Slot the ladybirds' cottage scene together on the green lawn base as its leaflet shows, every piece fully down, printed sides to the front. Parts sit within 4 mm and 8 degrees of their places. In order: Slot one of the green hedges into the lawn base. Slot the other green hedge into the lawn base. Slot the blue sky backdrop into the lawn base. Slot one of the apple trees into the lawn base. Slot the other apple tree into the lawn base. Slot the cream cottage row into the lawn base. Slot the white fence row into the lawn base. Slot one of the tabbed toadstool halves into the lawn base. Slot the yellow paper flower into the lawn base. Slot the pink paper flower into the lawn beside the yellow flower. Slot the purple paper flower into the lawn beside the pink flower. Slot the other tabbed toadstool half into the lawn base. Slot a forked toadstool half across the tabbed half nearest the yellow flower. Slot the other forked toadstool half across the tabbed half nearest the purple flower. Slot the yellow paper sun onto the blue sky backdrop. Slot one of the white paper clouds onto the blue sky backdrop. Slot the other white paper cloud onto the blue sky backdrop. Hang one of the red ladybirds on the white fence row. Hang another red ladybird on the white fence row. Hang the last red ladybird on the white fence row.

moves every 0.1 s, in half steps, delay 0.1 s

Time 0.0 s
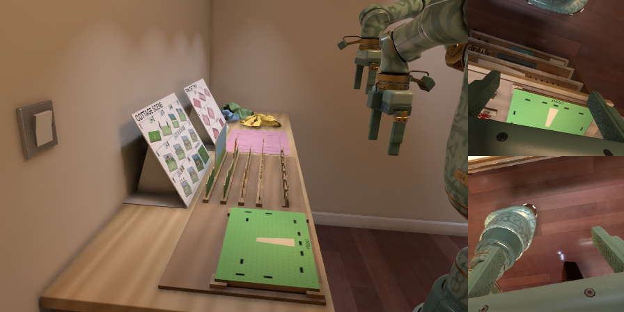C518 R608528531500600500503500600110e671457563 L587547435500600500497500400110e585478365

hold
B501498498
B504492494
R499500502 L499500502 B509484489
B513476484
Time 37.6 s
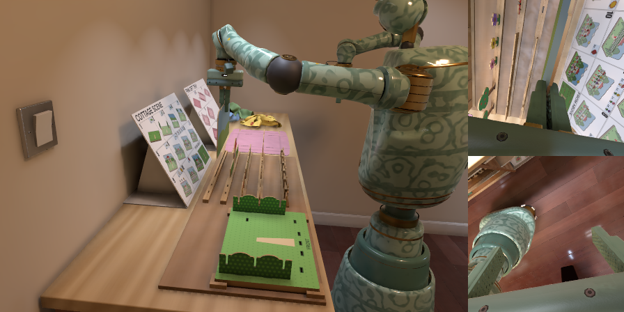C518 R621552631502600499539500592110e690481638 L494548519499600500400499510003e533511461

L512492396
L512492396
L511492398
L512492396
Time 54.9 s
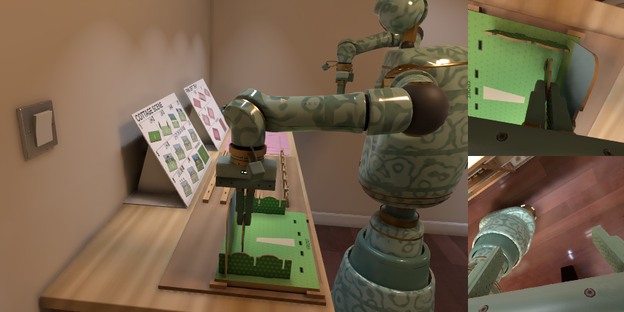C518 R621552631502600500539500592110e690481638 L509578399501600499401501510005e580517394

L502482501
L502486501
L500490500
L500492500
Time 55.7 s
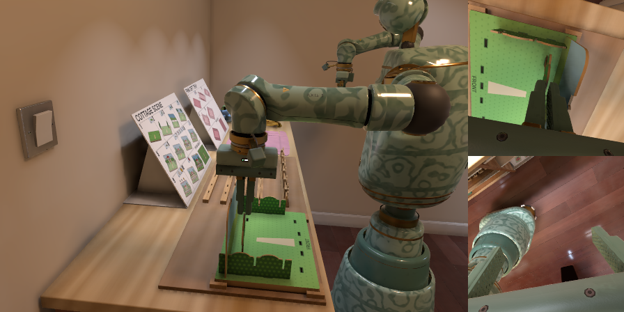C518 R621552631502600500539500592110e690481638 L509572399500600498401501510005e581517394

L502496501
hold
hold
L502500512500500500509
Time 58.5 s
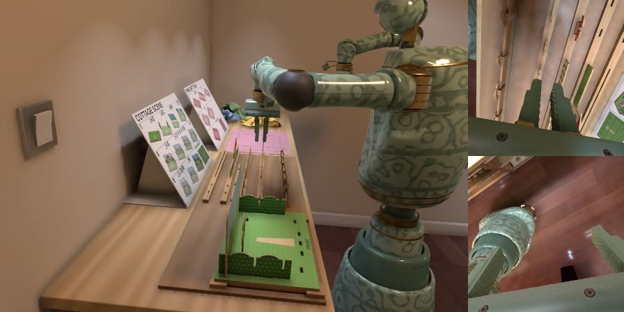C518 R621552631502600500539500592110e690481638 L525570517500600499400500510014e536518444

L513498601
L513498601
L514498600
L514498600
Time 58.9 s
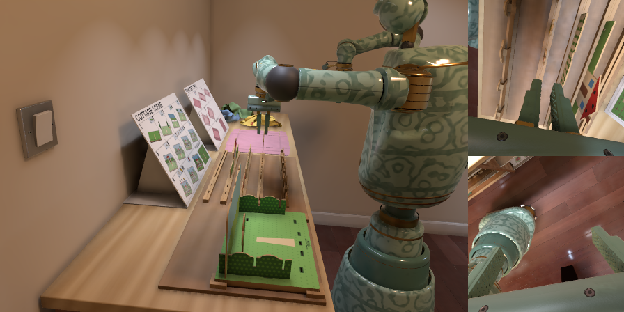C518 R621552631502600500539500592110e690481638 L528570540500600499400500510014e532516466

L514498600
L512500599
L511502596
L510506583
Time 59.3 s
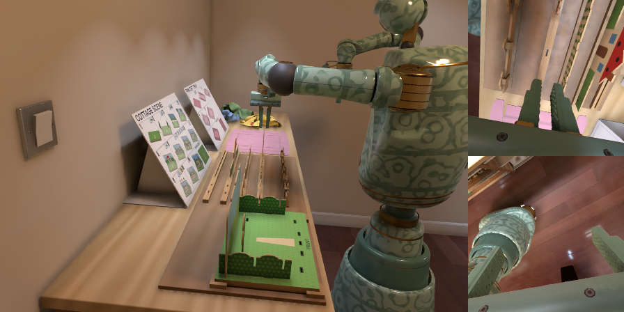C518 R621552631502600500539500592110e690481638 L531570562500600499400500510014e536516488

L510510567
L505512544
L501512524
L499508508
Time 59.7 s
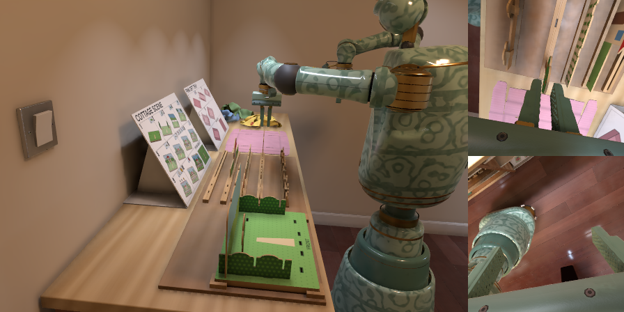C518 R621553631502600500539500592110e690481638 L533572575500600499400500510014e542518504

hold
hold
L500500500
hold
L498506499
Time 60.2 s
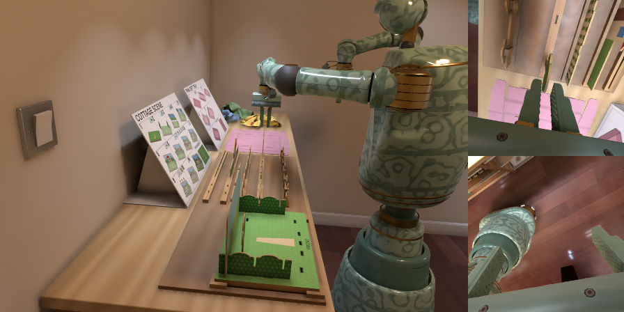C518 R621552631502600499539500592110e690481638 L532573576500600499401500510014e542518505

L498514499
L498524499
L500528500
L501524498
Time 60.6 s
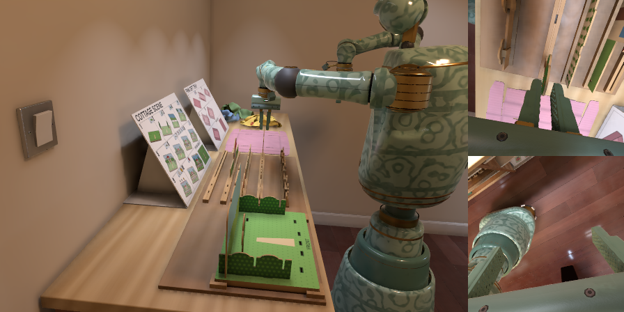C518 R621552631502600499539500592110e690481638 L532576576500600499400500510014e542520505

L501516498
hold
L502502501
hold
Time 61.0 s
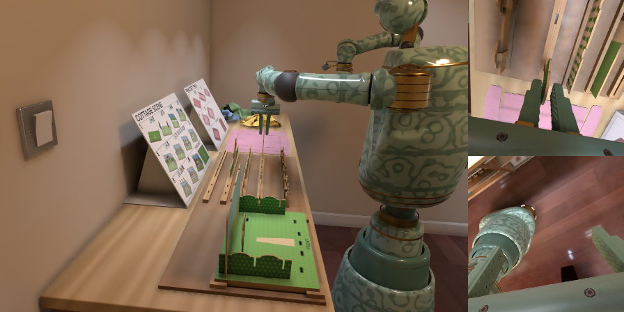C518 R621552631502600499539500592110e690481638 L532580575500600499401500510014e543523505

hold
L501498498500500500486
hold
hold
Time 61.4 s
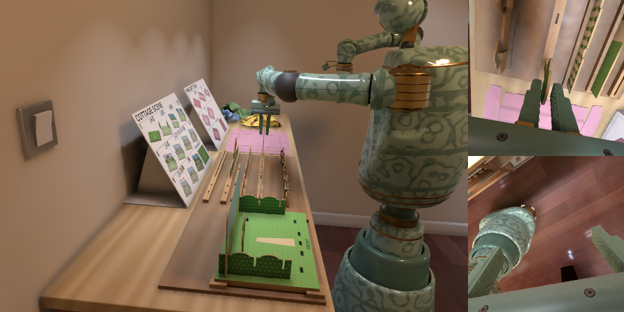C518 R621552631502600499539500592110e690481638 L532580576500600499401500510011e543523505

hold
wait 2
L500488500
L500474500
L501454498
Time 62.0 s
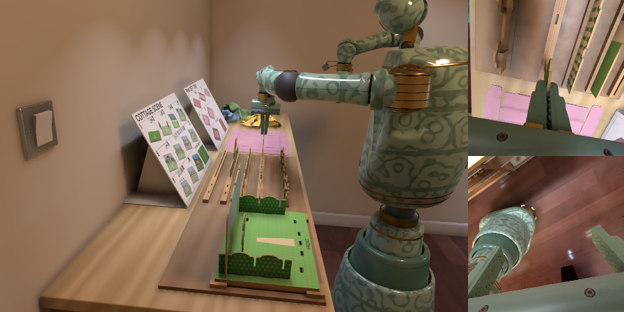C518 R621552631502600499539500592110e690481638 L532579576500600499401500510002e543522505

L502440496
L500438480
L494442458
L490454433
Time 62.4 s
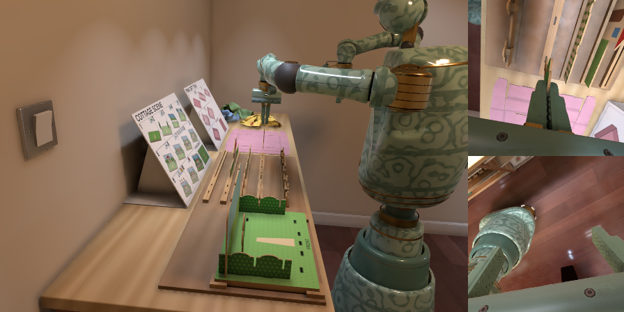C518 R621553631502600499539500592110e690481638 L532567574499600500401499510002e541515503

L488464412
L485476402
L485486398
L488492397
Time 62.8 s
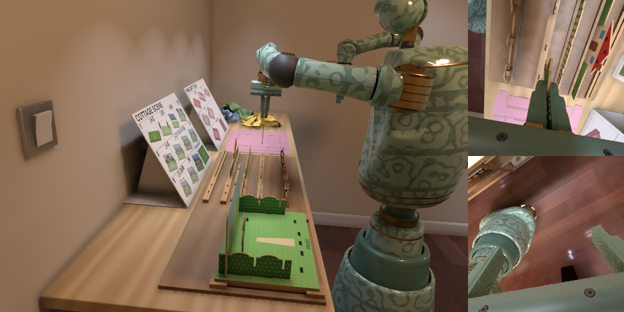C518 R621552631502600499539500592110e690481638 L529559557499600500401499510002e535510485

L488494397
L485496398
L485496398
L487496399
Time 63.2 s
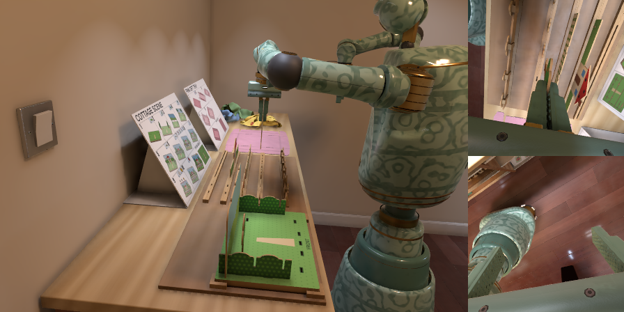C518 R621552631502600499539500592110e690481638 L526558534499600500401499510002e533509463

L488496397e516510411
L486494396
L486496396
L486496396
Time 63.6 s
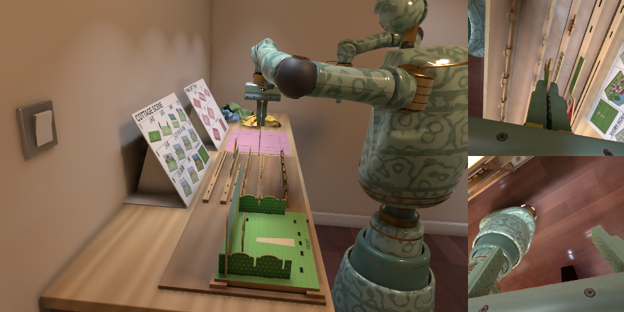C518 R621552631502600499539500592110e690481638 L523557512499600500401499510002e537511442

L486496396
L486494396
L486496396
L486496396
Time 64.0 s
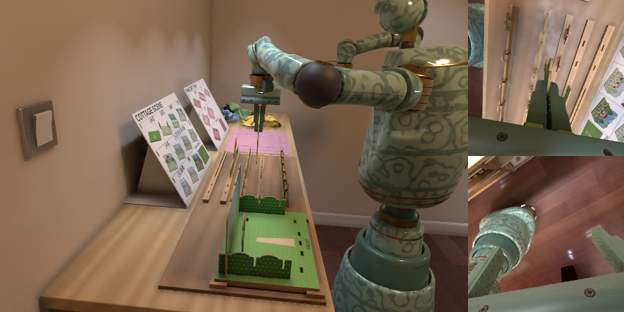C518 R621552631502600499539500592110e690481638 L520556489499600500401499510002e545512423

L486496396
L485498398
L485500398
L487508399
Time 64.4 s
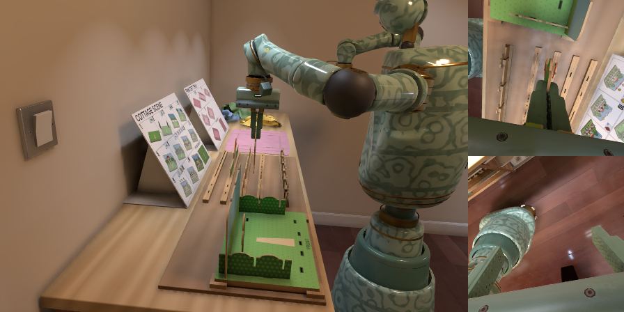C518 R621552631502600499539500592110e690481638 L517555467500600500401500510002e557514409

L487518403
L488532421
L490544441
L496554468
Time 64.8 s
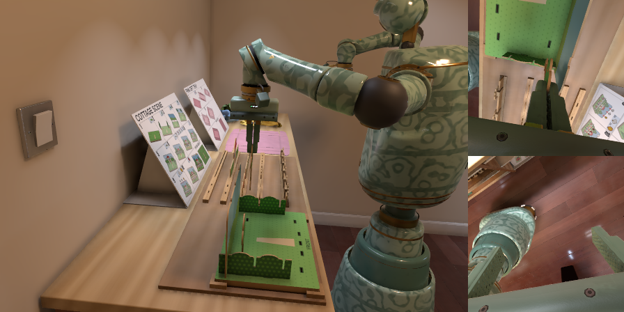C518 R621552631502600499539500592110e690481638 L514559447500600499401500510002e567517401

L499558487
L502544496
L500528500
L500514500
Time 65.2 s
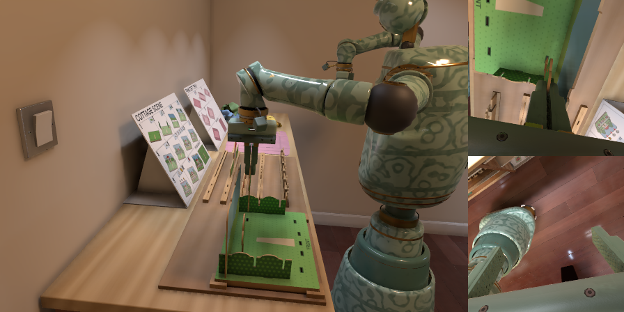C518 R621552631502600499539500592110e690481638 L514570442500600499401500510002e570518399

hold
hold
hold
L499512502
L497524501
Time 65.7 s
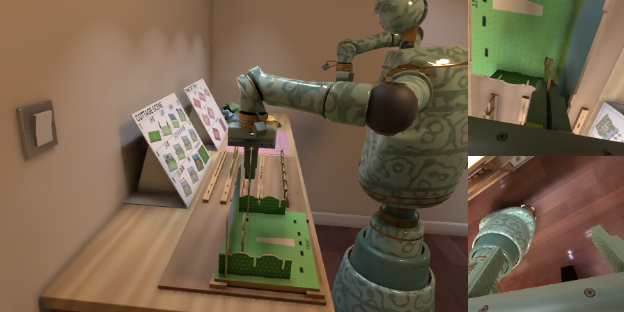C518 R621552631502600500539500592110e690481638 L514572442500600499401500510002e570518399

L498518499
L500508500
L502504501
L504502500
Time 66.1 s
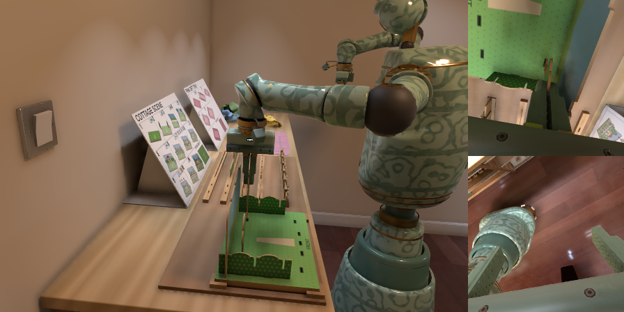C518 R621552631502600500539500592110e690481638 L513576442500600499401500510002e570519399

L507502499
L507502499
L503502499
L498502499
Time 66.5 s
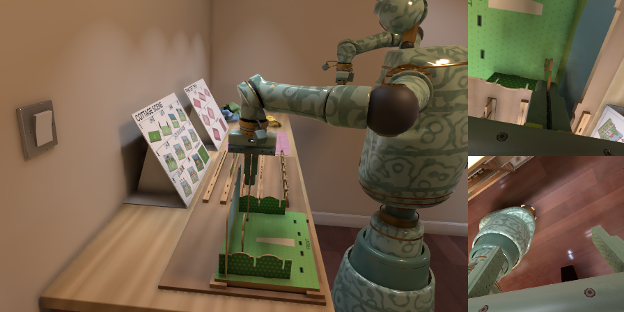C518 R621552631502600500539500592110e690481638 L514576442499600499401499510002e571519399

L497502501
hold
hold
hold
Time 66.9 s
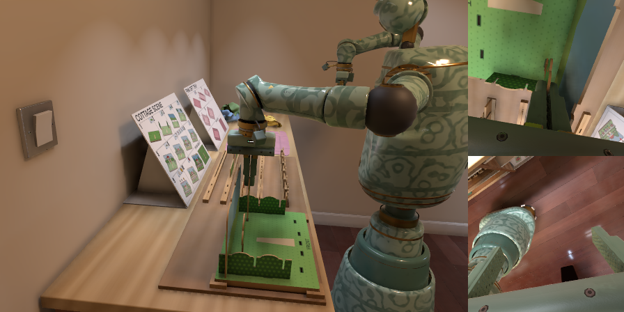C518 R621552631502600499539500592110e690481638 L514577442500600499401500510002e570519399

L501506498
L501512498
L500510500
L500506500
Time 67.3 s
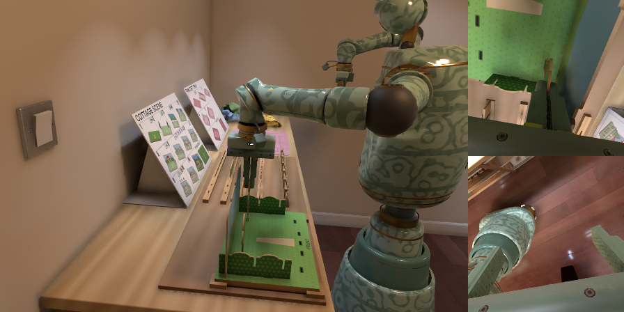C518 R621552631502600500539500592110e690481638 L514579442500600499400500510002e570519399

hold
hold
L500502500500500500510
L500502500500500500505
hold
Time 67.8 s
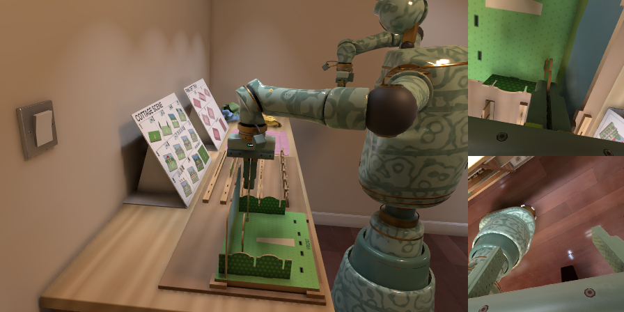C518 R621552631502600500539500592110e690481638 L514579442500600499401500510008e570519399

hold
L502494501
L502486501
L501480498
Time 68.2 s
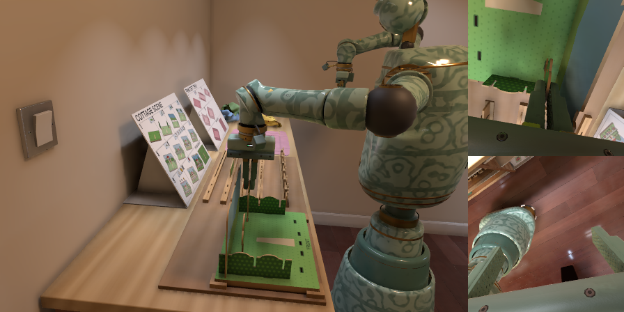C518 R621552631502600499539500592110e690481638 L514579442500600499401500510005e570519399

L501480498
L500484500
L500488500
L500490500
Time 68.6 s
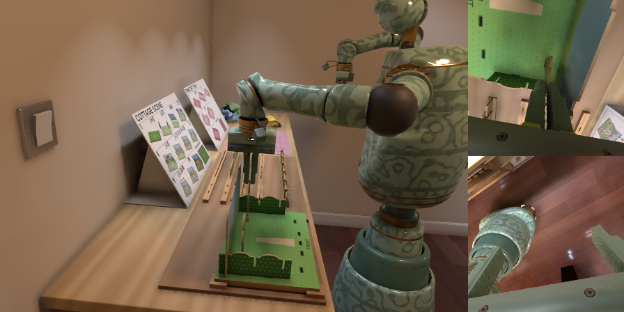C518 R621552631502600500539500592110e690481638 L514575442500600499401500510005e570519399

L502492501
L502490501
L500484500
L500484500
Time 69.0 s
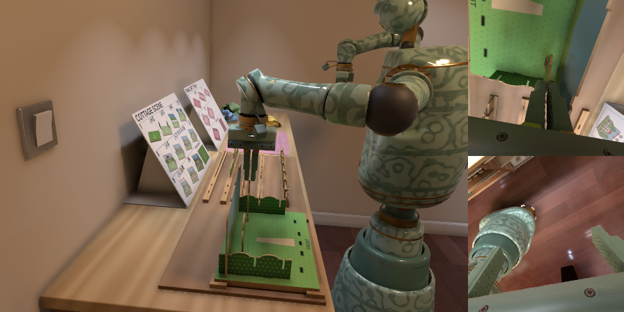C518 R621552631502600500539500592110e690481638 L514573442500600499401500510005e570519399

hold
hold
hold
L500488500500500500513
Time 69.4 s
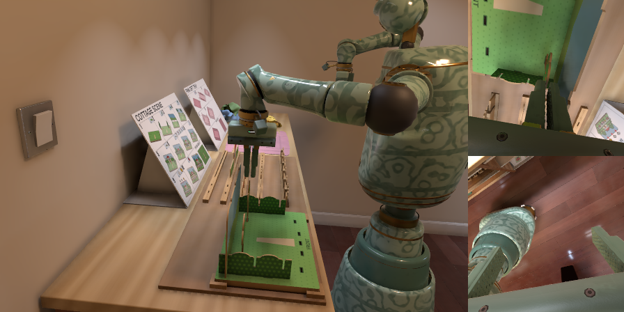C518 R621552631502600500539500592110e690481638 L514571442500600499401500510005e570518399

L500474500
L501458507
L500450515
L498454540
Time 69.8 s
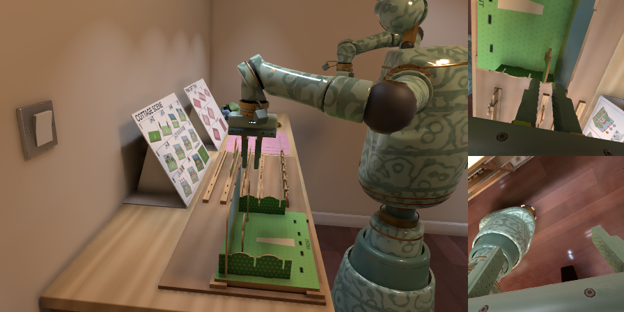C518 R621552631502600500539500592110e690481638 L514564443500600499400500510018e570518399

L494466565
L492482586e446490540
L491496596e443488547
L493506602
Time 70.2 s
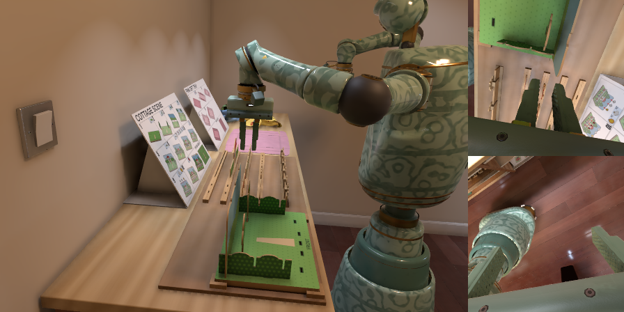C518 R621552631502600500539500592110e690481638 L512558459500600499400500510018e561516406

L493512602
L492514601
L492516599
L492516599
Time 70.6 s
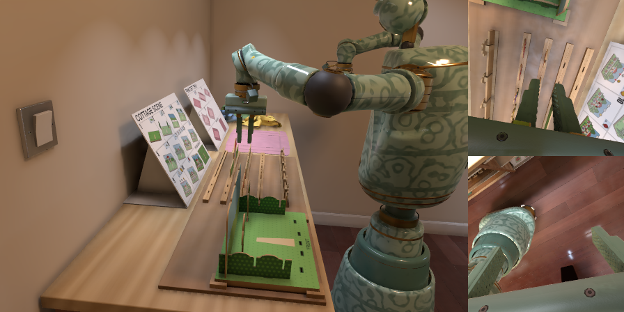C518 R621552631502600500539500592110e690481638 L510561481500600499400500510018e548515419

L492516601
L492516599
L492516601
L492516601
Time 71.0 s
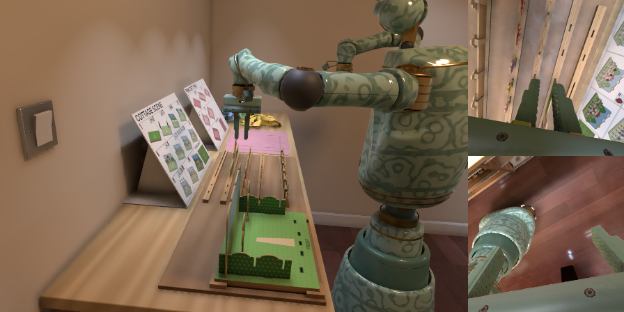C518 R621552631502600500539500592110e690481638 L508565504500600499400500510018e538516437

L492516601
L491516598
L490516600
L491518598
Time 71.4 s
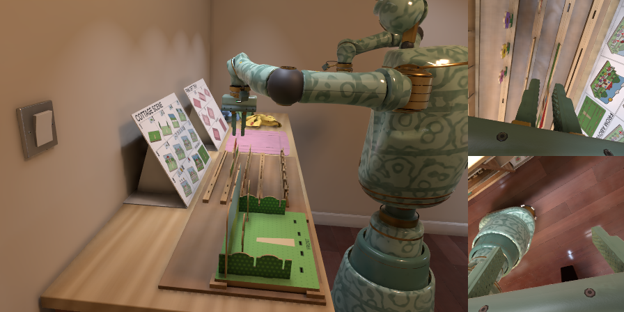C518 R621552631502600500539500592110e690481638 L506568526500600499400500510018e533517458

L492520595
L494522580
L495522563
L495522541
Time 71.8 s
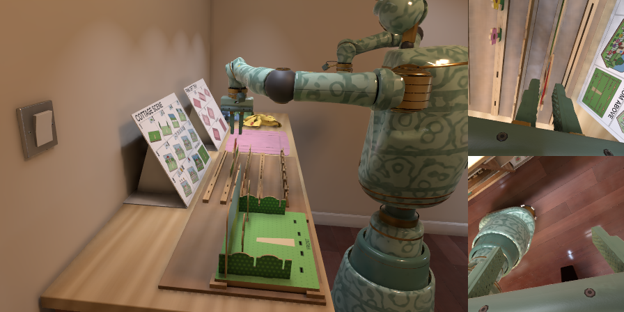C518 R621553631502600500539500592110e690481638 L504573546500600498400501510018e533520479

L497520523
L497510507
hold
hold
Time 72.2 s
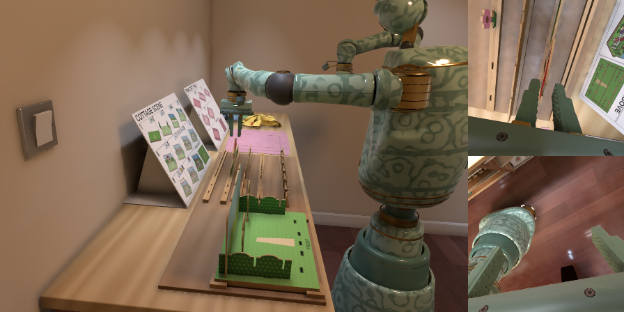C518 R621552631502600500539500592110e690481638 L504576550500600499400500510018e535522486

hold
hold
L501508498
L503518499
L503530499
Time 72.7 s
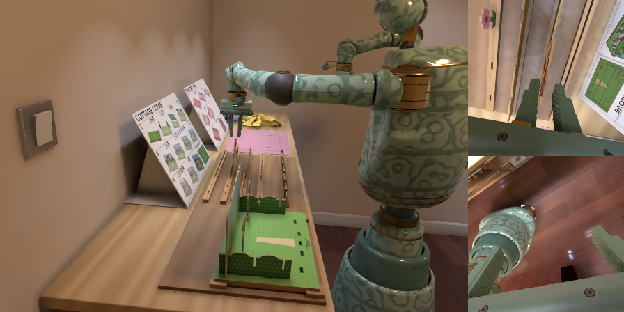C518 R621552631502600499539500592110e690481638 L504577550500600499401500510018e535522486

L501538498
L498534499
L500522500
L500510500
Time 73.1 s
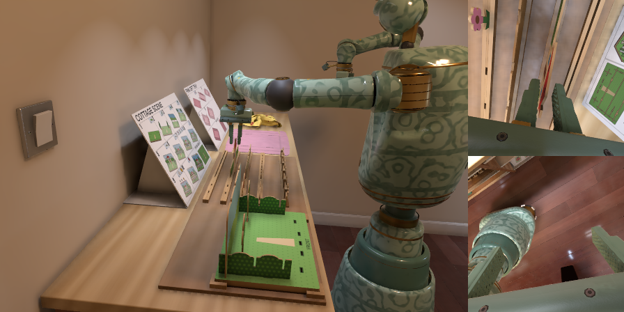C518 R621552631502600499539500592110e690481638 L504584550500600499401500510018e535527486

hold
hold
hold
L503498499500500500482
hold
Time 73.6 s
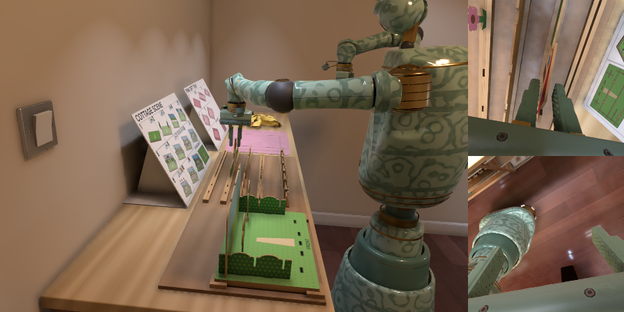C518 R621552631502600499539500592110e690481638 L504586550500600499401500510018e535528486

hold
hold
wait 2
L500488500
L500476500
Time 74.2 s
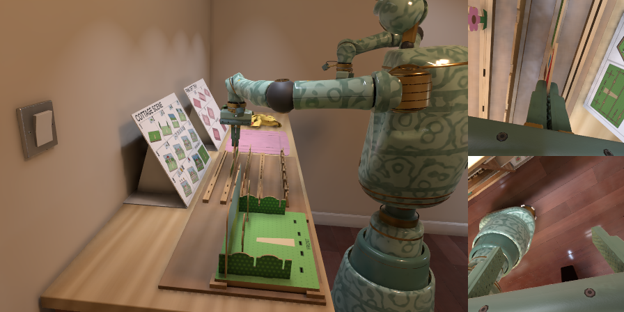C518 R621552631502600499539500592110e690481638 L504586550500600499401500510002e535527486

L500458500
L500442500
L503438499
L503442499
